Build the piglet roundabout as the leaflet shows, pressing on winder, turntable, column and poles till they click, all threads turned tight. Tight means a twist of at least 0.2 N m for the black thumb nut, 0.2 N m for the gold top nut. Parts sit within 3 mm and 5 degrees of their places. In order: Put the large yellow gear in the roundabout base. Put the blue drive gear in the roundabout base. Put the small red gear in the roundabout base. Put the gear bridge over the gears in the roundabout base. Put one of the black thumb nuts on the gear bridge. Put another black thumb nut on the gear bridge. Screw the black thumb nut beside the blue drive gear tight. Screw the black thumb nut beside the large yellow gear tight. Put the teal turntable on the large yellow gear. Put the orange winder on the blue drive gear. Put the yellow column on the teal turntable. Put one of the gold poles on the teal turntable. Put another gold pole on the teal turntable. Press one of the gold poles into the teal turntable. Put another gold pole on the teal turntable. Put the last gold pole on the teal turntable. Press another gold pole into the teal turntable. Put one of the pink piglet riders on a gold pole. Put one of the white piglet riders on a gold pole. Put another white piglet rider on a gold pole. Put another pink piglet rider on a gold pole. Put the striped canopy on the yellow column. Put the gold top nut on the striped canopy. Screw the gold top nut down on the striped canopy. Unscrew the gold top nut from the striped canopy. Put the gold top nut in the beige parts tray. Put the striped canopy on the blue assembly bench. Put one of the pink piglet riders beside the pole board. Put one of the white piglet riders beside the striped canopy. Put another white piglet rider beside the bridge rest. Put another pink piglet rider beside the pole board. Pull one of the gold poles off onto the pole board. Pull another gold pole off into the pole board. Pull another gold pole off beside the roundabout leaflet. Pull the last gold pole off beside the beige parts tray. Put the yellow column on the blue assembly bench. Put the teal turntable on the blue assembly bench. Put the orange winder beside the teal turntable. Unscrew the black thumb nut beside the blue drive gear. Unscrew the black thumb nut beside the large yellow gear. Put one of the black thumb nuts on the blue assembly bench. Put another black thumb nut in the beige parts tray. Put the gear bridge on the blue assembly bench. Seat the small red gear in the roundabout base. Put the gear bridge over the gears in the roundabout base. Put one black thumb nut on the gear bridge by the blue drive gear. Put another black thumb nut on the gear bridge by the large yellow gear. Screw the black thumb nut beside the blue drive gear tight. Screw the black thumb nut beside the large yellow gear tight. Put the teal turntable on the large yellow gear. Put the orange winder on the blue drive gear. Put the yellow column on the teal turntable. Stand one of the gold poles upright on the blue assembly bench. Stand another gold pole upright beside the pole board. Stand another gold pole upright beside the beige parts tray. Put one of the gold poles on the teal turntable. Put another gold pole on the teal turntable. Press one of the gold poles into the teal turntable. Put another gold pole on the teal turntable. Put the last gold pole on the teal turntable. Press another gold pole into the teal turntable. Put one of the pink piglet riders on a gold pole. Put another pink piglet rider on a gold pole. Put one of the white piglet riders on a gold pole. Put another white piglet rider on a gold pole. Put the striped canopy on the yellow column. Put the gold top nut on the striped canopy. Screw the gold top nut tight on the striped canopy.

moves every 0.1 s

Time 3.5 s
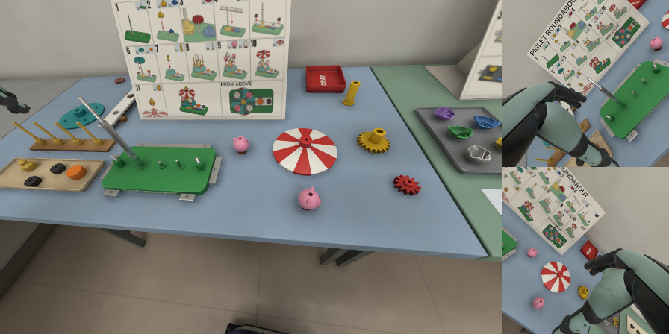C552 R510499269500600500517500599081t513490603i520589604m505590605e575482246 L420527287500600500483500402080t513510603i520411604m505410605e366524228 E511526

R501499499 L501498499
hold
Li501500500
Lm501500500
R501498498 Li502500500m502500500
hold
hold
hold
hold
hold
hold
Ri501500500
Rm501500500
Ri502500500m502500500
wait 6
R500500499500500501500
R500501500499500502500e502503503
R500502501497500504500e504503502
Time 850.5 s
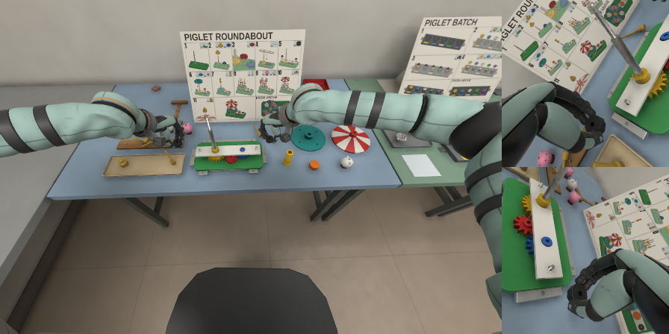C557 R517612351502600500432501573021t512522604i520555605m506556606e592550295 L440603340500600501473501404019t513477604i521444605m505446605e377541271 E501546

R527519513500511498500t502509498i499499499 L450499491500495500500
R516517507500507499500t502510498i499498499m499493498 L453505491500495500500
R507510502t502509498i499499499m499494498 L459519492500495500500
R502502500t501508499i500499500 L468531494500495500500
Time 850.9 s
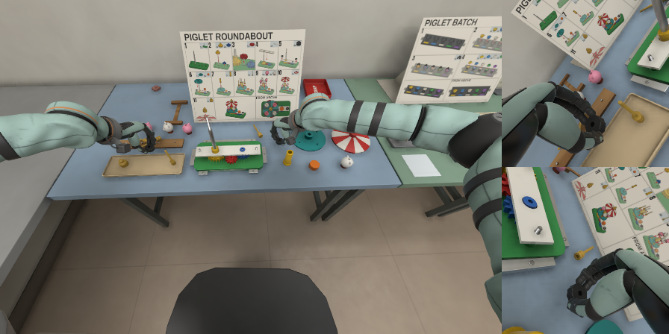C557 R525620355504600500441502581020t513523604i519555605m506556606e594553294 L419607336501600501480501402019t513477604i521444605m505446605e371538258 E501546

L480532496500496500500
L490526497
Rt499507498 L496514498
hold
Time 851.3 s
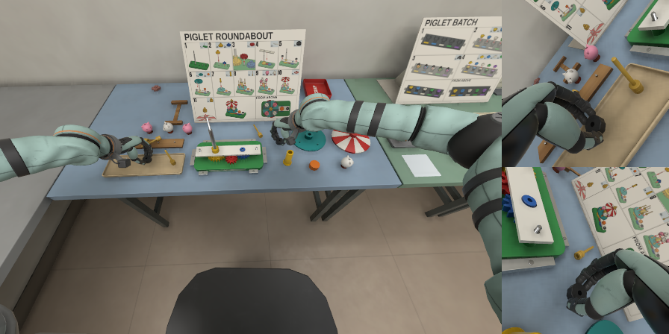C557 R525620355504600500441503581021t513523605i520556605m506556606e594553294 L413619335501600501484501401019t513477604i521444605m505446605e370542257 E501546

L501498499
L501498499
R501500499 L501499499500499500500
R500505499500498499500 L501504499
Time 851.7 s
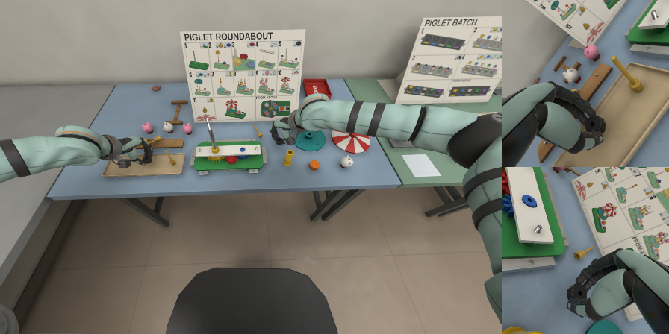C557 R525620355504600500441502581021t513523604i520556605m506556606e594554294 L413619335501600501484501401019t513477604i521444605m505446605e370542257 E501546

R500509498500496498500 L501509499
R500509498 L501509499
R501507499499498499500 L501506500
R501504499 L501504499e502502505
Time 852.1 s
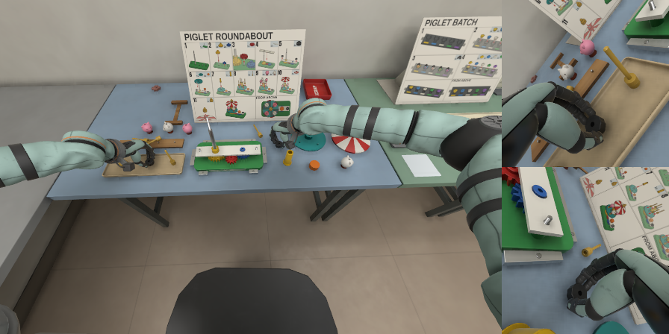C557 R525624355507600499437505578021t513523604i520556605m506556606e592556294 L413623335501600501484501401019t513477604i521444605m505446605e371545258 E501546

R501503499 L501503499
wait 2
L501499499
hold
Rt500506499m500496499 Lt501492498i499505498m500502499
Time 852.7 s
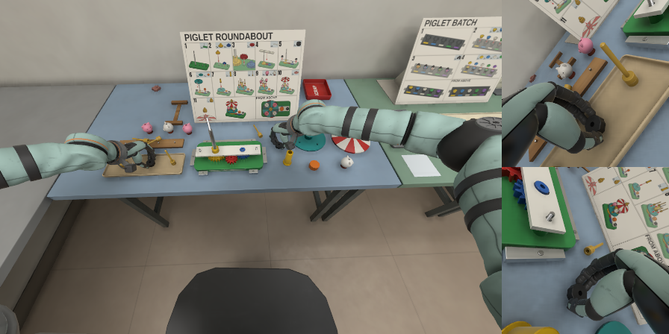C557 R525625355507600499437505578021t513523604i520556605m506556605e592556294 L413625336501600501485501401019t512477604i521444605m505446605e371545259 E501546

Rt500502500i500499500m500499500 Lt500497500i500502500m500501500
Rt500499500i500501500m500501500 Lt500501500i500499500m500499500
Rt500499500i500502500m500501500 L501498499t500501500i500499500m500499500
Rt500498500i500503500m500502500 Lt500502500i500498500m500498500
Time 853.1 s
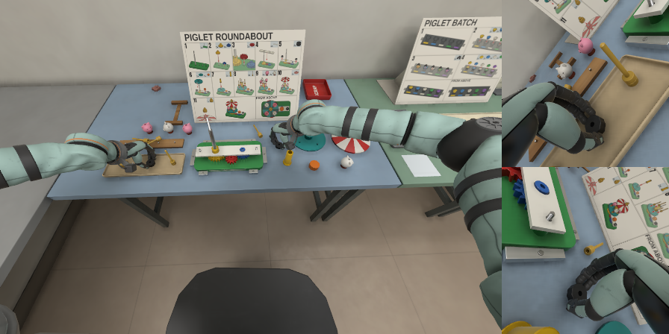C557 R525625355507600499437505578023t513521605i520556605m506557606e592556294 L413625336501600501484501401022t512479605i521443606m505445605e371545259 E501546

Rt500498500i500503500m500503500 Lt500502500i500497500m500497500
Rt500495500i500506500m500506500 Lt500506500i500494500m500494500
Rt500490500i500511500m500511500 Lm500494500
Rt500487500i500512501m500512500 Li499497500m500495500
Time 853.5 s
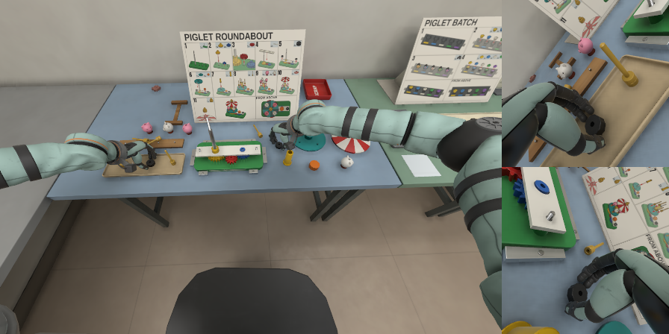C557 R525625355507600499437505578034t513516605i520563605m506563606e592556294 L413625335501600501484501401032t512483605i521438605m505439605e371545259 E501546

Ri500509500
hold
R500498499
hold
hold
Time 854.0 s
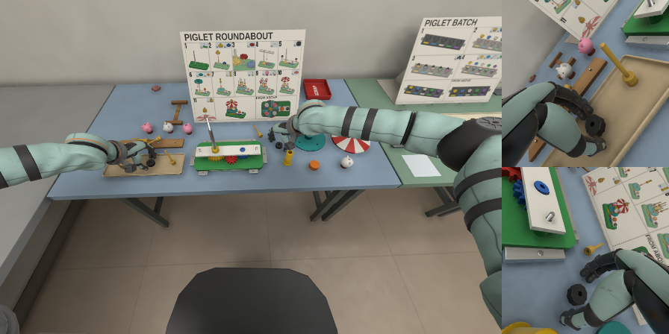C557 R525625355507600499437505578053t513506605i520572605m506572606e592556294 L413625335501600501484501401035t512485605i520437605m505437605e371545259 E501546

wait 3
R501498498
R501495498 L500496499
R500483499e500489501 L500489499
R496472499500501501500e499482502 L501481498
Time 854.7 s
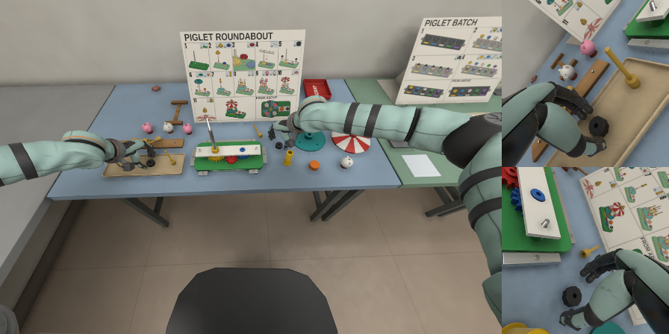C557 R525621355506600499437505578053t513506605i520572605m506572606e592554294 L413622336501600501484501401035t512485605i520437605m505437605e371544258 E501546

R481473494501508501500 L501478498
R465480489501514501500 L501480499
R457485487501517501500 L500488499
R455488487501519502500 L500495499
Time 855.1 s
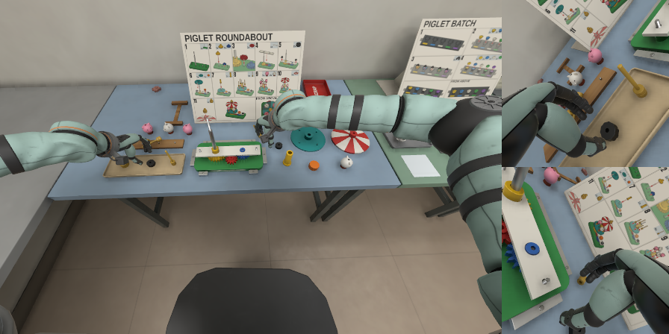C557 R509613351505600499455503589053t513506605i520572605m506572606e585550298 L413616336501600501485501401035t512485605i520437605m505437605e370540257 E501546

R455489487501519502500
R455488486501519502500 L501498499
R455488486501519502500
R457489486501518502500e450494505
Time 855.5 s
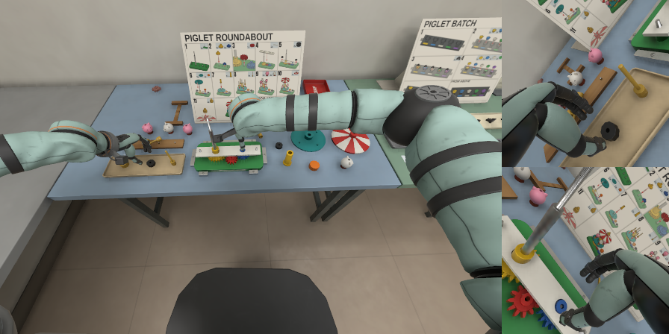C557 R489609346502600500483501599053t513506605i520572605m506572606e566548303 L413616336501600501484501401035t512485605i520437605m505437605e370540257 E501546

R466495488501515502500e457496502
R476501491501510501500
R488502495501505501500
hold
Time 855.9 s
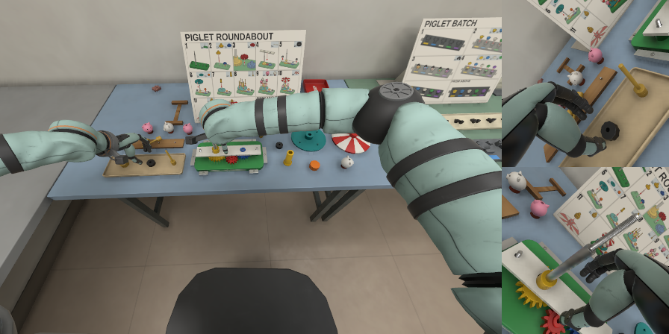C557 R480609343500600501496499600053t513506605i520572605m506572606e553547303 L413616335501600501484501401035t512485605i520437605m505437605e371540257 E501546

R501499499500500500500
hold
R501498499
hold
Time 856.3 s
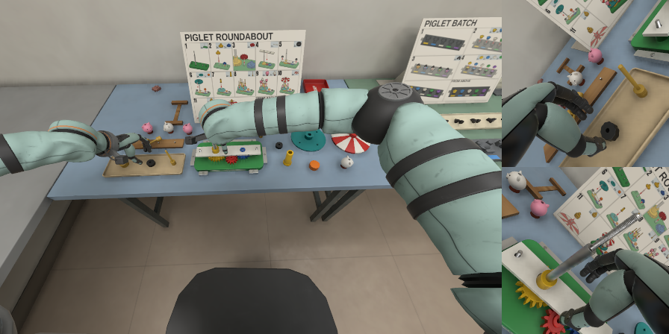C557 R480609343500600500496500600053t513506605i520572605m506572606e552547303 L413616335501600501484501401035t512485605i520437605m505437605e371540257 E501546

hold
hold
R502498499
hold
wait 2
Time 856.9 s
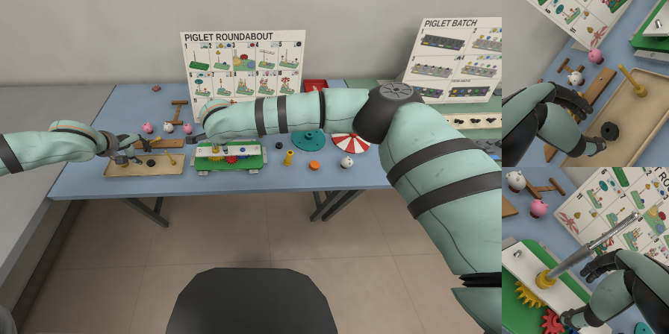C557 R480609343500600500496500600053t513506605i520572605m506572606e553547303 L413616335501600501484501401035t512485605i520437605m505437605e371540257 E501546

R501505499
R501513499499501501500
R501517499
R500516499
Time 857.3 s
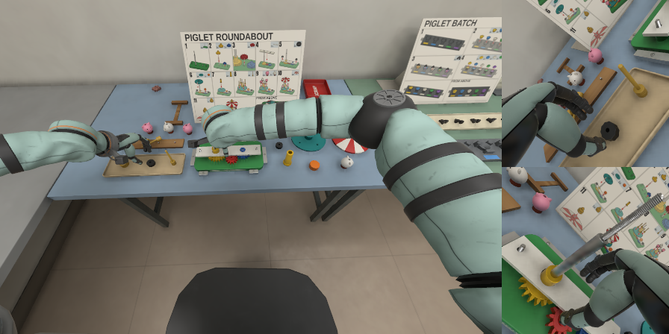C557 R480614343500600499497501600053t513506605i520572605m506572606e552551303 L413616335501600501484501401035t512485605i520437605m505437605e371540257 E501546

R501513499
R501508499
R501504499
R501500499
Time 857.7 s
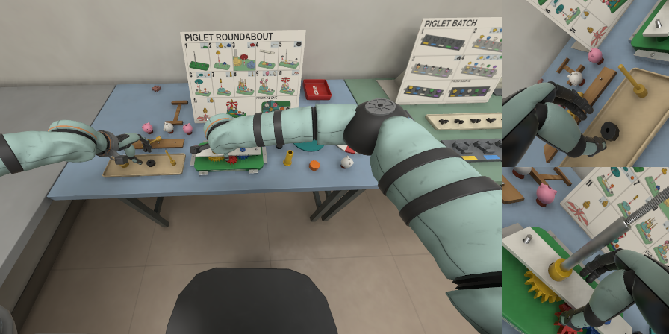C557 R480619343500600499497501600053t513506605i520572605m506572606e551554302 L413616335501600501484501401035t512485605i520437605m505437605e371540257 E501546

hold
hold
Rt500503500i500497500m500497500
Rt500505500i500495500m500495500
Ri500495500m500495500
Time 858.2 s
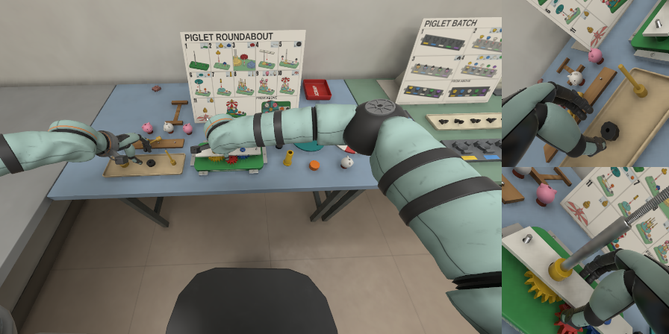C557 R480619343500600500497500600047t513509605i520569605m506569606e551554302 L413616335501600501484501401035t512485605i520437605m505437605e371540257 E501546

Rt500504500i500495500m500494500
Rt500504500i500495500m500494500
Rt500504500i500495500m500494500
Rt500504500i500495500m500494500
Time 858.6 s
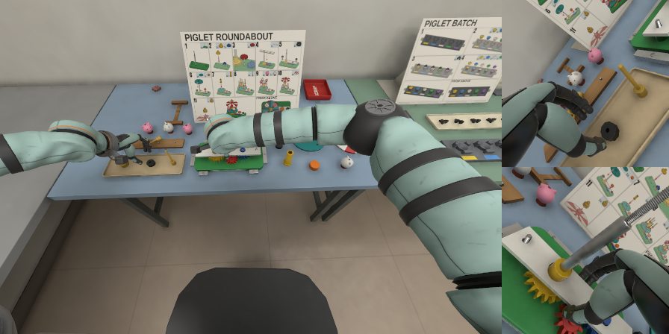C557 R480619344500600500497500600038t513513605i520563605m506563606e551554302 L413616335501600501484501401035t512485605i520437605m505437605e371540257 E501546

Rt499500500i501500500m500498499
Rt500504500i500499500m500497499
Rt500509499i499497500m500495498
Rt501512498i499495499m500494498
Rt501510498m499493498
Rt501511498i500493499m499491498
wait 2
R501496498m500492498
R501493498
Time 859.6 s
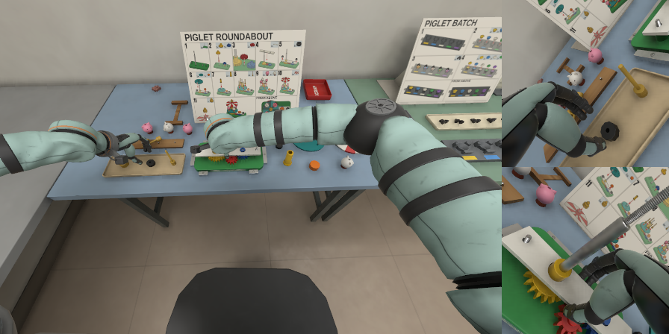C557 R480618343500600500497500600036t513514605i520563605m505562606e551553302 L413616335501600501484501401035t512485605i520437605m505437605e371540257 E501546

R501491499
R501490499
R501489498
R501489498
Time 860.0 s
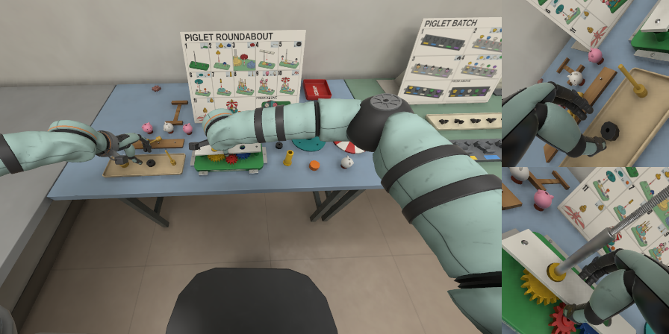C557 R480615343499600500497500600035t513514605i520562605m506562606e552552303 L413616335501600501484501401035t512485605i520437605m505437605e371540257 E501546

R501489499
R501490500
R501493499
hold
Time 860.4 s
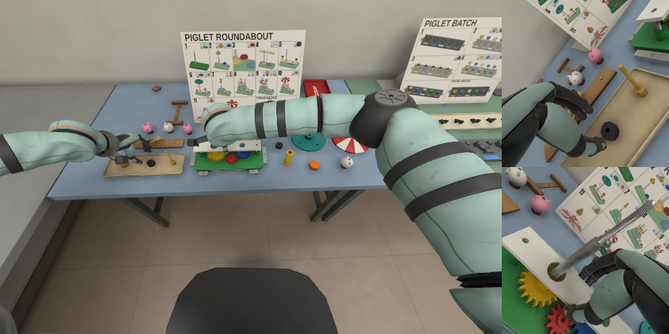C557 R480612343499600500497500600036t513514605i520562605m506562606e552550303 L413616335501600501484501401035t512485605i520437605m505437605e371540257 E501546

hold
hold
R501487500500499500500
R501474501499499500500
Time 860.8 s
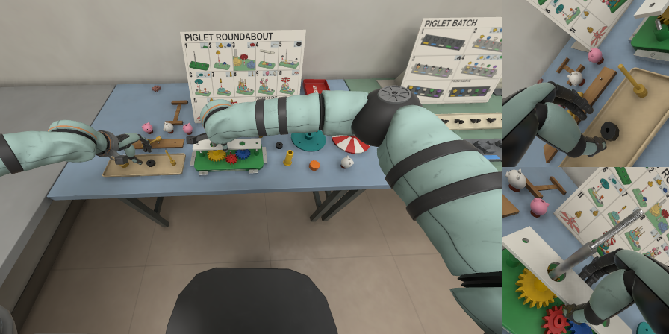C557 R480608344500600499496501600036t513514605i520562605m506562606e553549303 L413616335501600501484501401035t512485605i520437605m505437605e371540257 E501546

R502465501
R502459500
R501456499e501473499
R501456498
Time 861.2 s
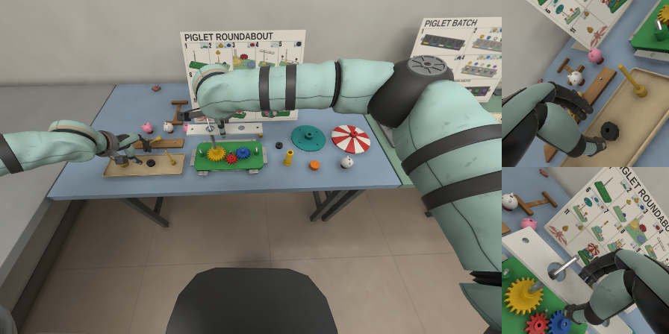C557 R480591344499600499496501600035t513514605i520562605m506562606e554538303 L413615335501600501484501401035t512485605i520437605m505437605e371540257 E501546

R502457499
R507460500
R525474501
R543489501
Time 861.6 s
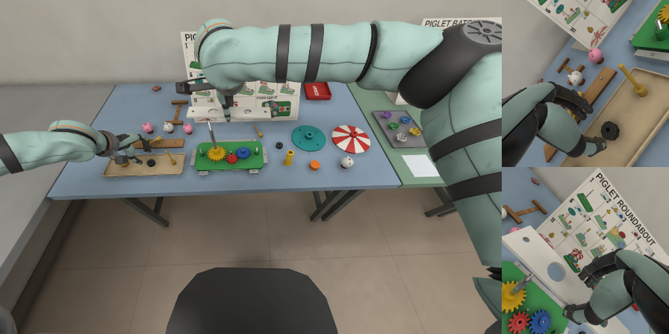C557 R488577344499600499496501600035t513514605i520562605m505562606e560529302 L414616335501600501484501401035t512485605i520437605m505437605e371540257 E501546

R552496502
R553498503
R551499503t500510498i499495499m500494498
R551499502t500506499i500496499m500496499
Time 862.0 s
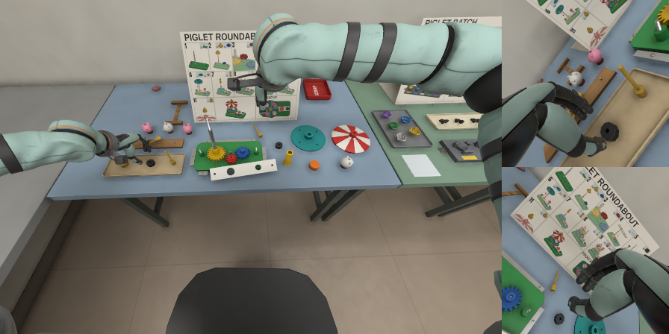C557 R509577346499600499496501600016t514526603i519556604m505554603e580529298 L413615335501600501484501401035t512485605i520437605m505437605e370540257 E501546

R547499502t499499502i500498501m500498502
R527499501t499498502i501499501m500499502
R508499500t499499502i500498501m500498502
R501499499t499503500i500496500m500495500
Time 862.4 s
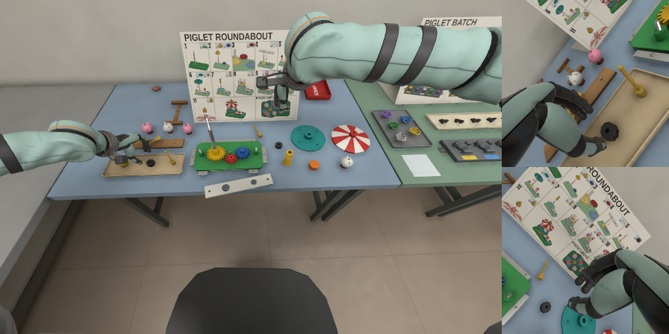C557 R519577347499600499496501600015t513525605i520553605m505552606e590530295 L413615335501600501484501401035t512485605i520437605m505437605e370540257 E501546

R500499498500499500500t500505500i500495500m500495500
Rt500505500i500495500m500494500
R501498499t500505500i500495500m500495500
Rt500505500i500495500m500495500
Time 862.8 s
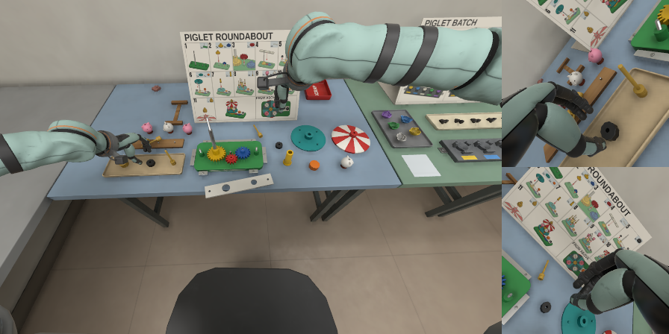C557 R519577347499600499495501600003t513531605i520547605m505545606e590530294 L413615335501600501484501401035t512485605i520437605m505437605e370540257 E501546

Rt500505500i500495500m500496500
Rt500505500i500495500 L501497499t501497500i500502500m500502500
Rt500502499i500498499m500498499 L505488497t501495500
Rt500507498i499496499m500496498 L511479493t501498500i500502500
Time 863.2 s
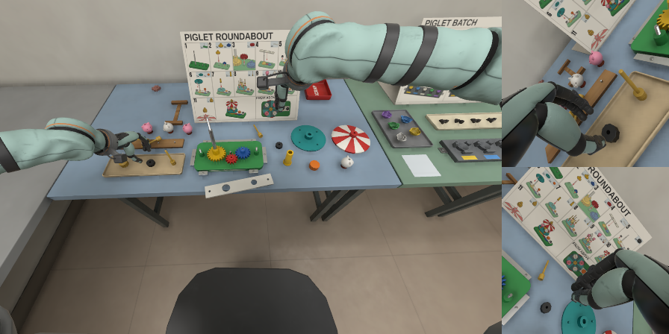C557 R519577347499600499495501600000t513534605i520543605m505542606e590530294 L415612335501600501484501401031t513482605i520439605m505438605e370539256 E501546

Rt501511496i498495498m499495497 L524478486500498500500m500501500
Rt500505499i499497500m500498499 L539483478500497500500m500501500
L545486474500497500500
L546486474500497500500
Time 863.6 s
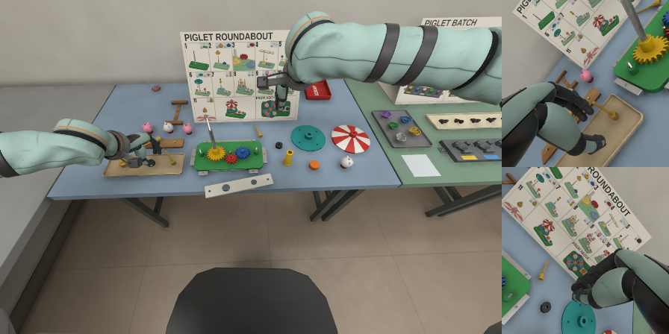C557 R519577347499600499495501600000t513535605i520543606m506542605e590530295 L431605325501600501489501401030t513482605i520439605m505439605e371537257 E501546

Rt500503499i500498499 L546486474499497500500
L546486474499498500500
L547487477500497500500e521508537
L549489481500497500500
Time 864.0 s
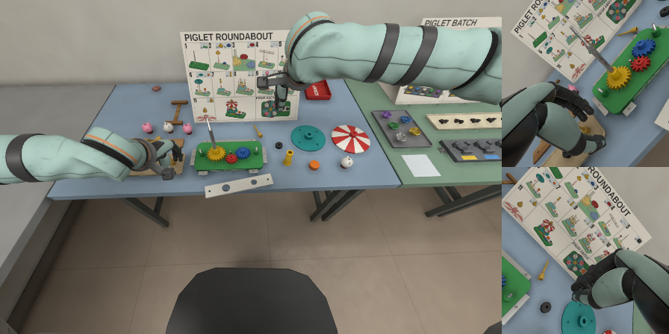C557 R519577347499600499495501600000t513535605i520542605m506542605e590530295 L451600315501600501493501400030t513482605i520439605m505439605e376541269 E501546

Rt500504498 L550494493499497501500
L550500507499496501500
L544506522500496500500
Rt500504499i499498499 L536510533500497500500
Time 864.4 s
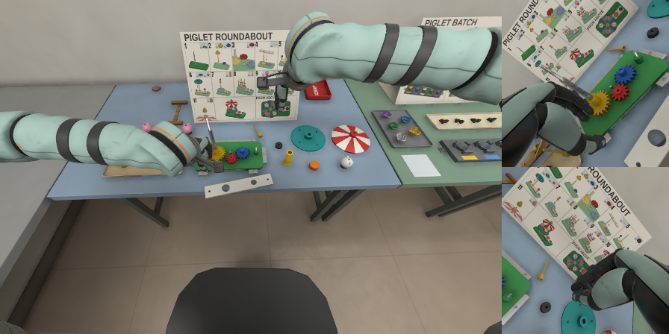C557 R519577347499600499495501600000t513535604i520542605m506542605e590530294 L471602321500600500499500400030t513482605i520439605m505439605e394546289 E501546

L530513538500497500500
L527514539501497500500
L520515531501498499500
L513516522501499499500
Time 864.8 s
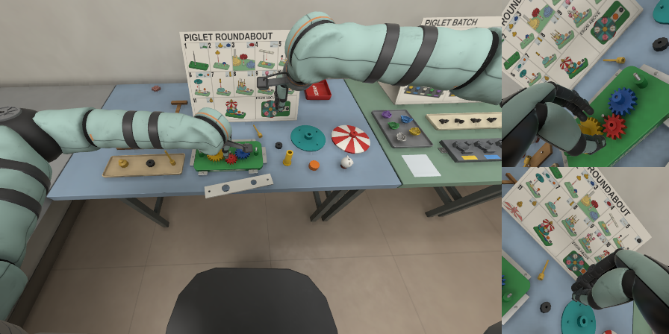C557 R519577346499600499495501600000t513535604i520542605m506542605e590530294 L482609335500600499503499400030t513482605i520439605m505439605e408553298 E501546

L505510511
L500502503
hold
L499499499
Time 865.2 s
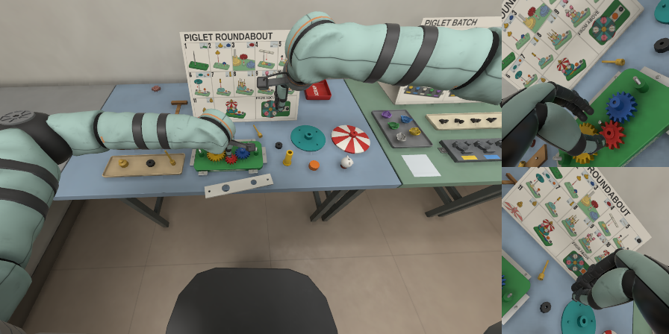C557 R519577346499600499495501600000t513535604i520542605m506542605e590530294 L483611338500600500503500400030t513482605i520439605m505439605e411556298 E501546

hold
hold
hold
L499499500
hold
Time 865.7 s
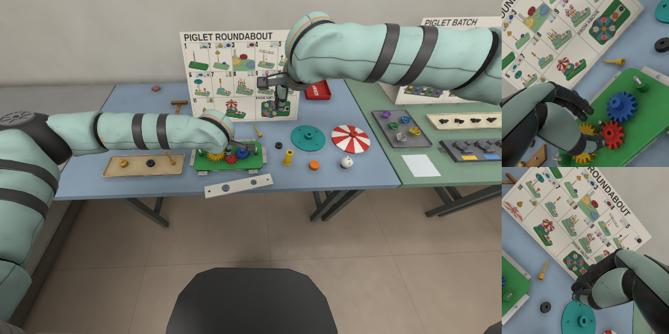C557 R519577346499600499495501600000t513535604i520542605m506542605e590530294 L483611338500600500503500400030t513482605i520439605m505439605e410556298 E501546

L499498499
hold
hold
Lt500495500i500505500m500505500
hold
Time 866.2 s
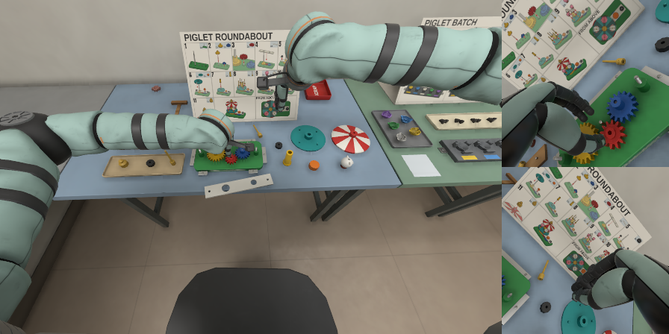C557 R519577346499600499495501600000t513535604i520542605m506542605e590530294 L482611338500600500503500400026t513480605i520441606m505442605e410556298 E501546

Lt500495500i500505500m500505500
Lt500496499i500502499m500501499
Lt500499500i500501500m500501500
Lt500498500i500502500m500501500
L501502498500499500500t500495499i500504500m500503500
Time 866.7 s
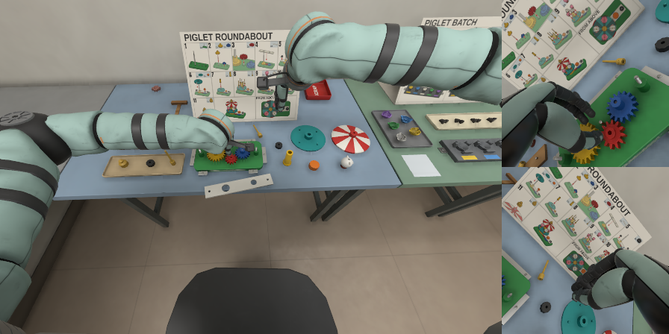C557 R519577346499600499495501600000t513535604i520542605m506542605e590530294 L482611338500600500503500400019t513476604i520445605m505445605e410556298 E501546

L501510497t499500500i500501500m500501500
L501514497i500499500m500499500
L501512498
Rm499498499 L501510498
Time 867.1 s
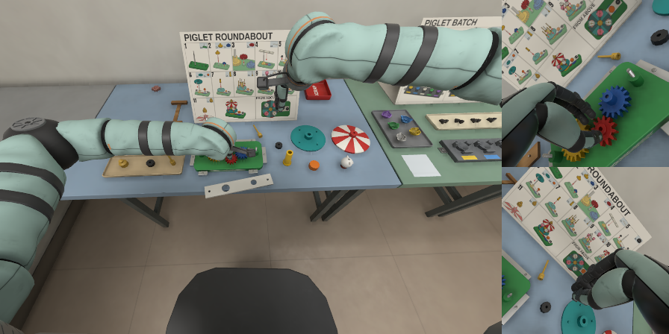C557 R519577346499600499495501600000t513535604i520542605m506542605e590530294 L483616337500600500504500400017t513476604i520446605m505445605e411559298 E501546

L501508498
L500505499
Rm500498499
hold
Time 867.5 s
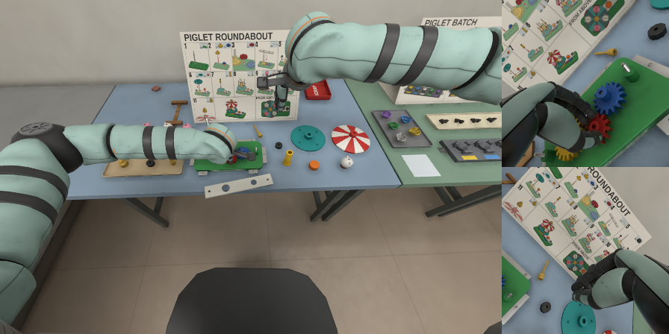C557 R519577346499600499495501600000t513536604i520542605m505542605e590530294 L483619337500600500504500400018t512476604i520445605m505445605e411561298 E501546

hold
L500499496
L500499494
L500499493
